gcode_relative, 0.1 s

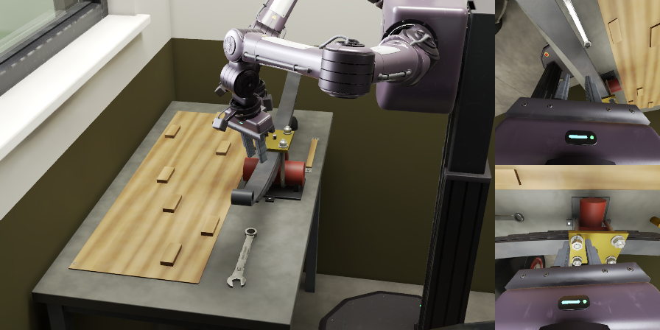R 434 41 178, -17 -1 -99, 10 -100 -1, 29. L 400 286 253, -14 -20 -97, 83 -56 0, 29. Base. Camera 135 1665 988, 18 -86 -48, -98 -20 -1

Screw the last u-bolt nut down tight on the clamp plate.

T1 G91 G1 X-0.1 Y-0.2 Z0.4 A0.5 B-2.6 C10.0 S28.9
